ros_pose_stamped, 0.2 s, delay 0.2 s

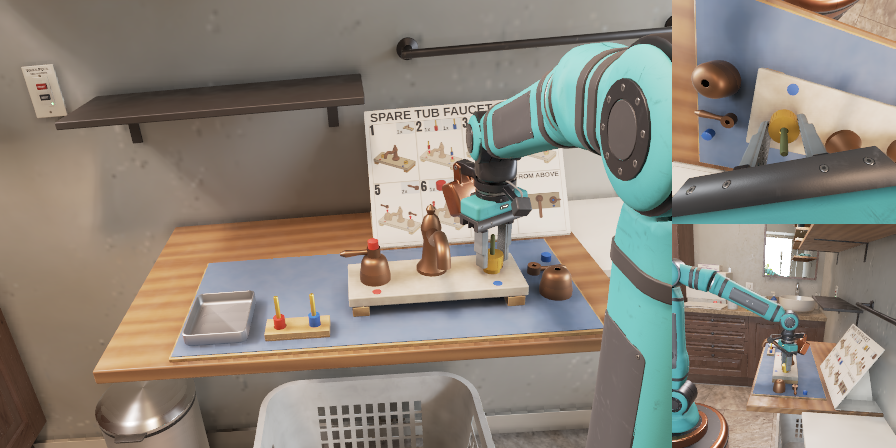R 570 -63 838, 0 0 -100, -35 94 0, 37. Camera -289 292 1364, 90 -8 -44, -14 -99 -9
pose: {position: {x: 0.5701, y: -0.0629, z: 0.8385}, orientation: {x: 0.177, y: -0.984, z: 0.000, w: 0.001}}
gripper: {position: 0.0374}

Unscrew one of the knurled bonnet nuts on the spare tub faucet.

pose: {position: {x: 0.5714, y: -0.0631, z: 0.8383}, orientation: {x: 0.100, y: -0.995, z: 0.000, w: 0.002}}
gripper: {position: 0.0484}
